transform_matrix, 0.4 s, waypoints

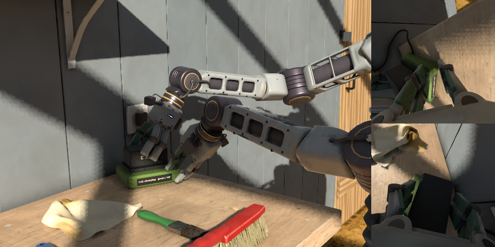R 757 -297 84, 54 22 -81, 35 -94 -1, 86. L 660 -246 39, 45 -46 -76, -54 54 -65, 30. Camera 720 891 417, -7 -97 -21, -100 7 -2
right matrix: 0.764 0.350 0.542 0.757 0.276 -0.937 0.215 -0.297 0.583 -0.015 -0.812 0.084; gripper: 0.086
left matrix: -0.712 -0.536 0.454 0.660 -0.702 0.544 -0.459 -0.246 -0.001 -0.645 -0.764 0.039; gripper: 0.030

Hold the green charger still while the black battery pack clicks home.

right matrix: 0.772 0.350 0.531 0.754 0.278 -0.937 0.213 -0.300 0.572 -0.017 -0.820 0.100
left matrix: -0.710 -0.548 0.442 0.657 -0.704 0.553 -0.445 -0.240 -0.001 -0.627 -0.779 0.045; gripper: 0.029
